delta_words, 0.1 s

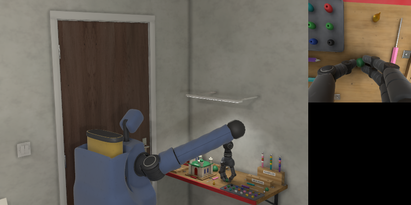R 535 1028 2760, 0 100 0, -67 0 74, 13, tips 0 -19 176, 15 17 177, -15 15 177. Base. Camera 1049, 0 16 99, 100 1 0

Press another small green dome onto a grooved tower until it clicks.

R left 1 up 2 tipaway 0 close 13t500523489i500483493m500486494 B500500500
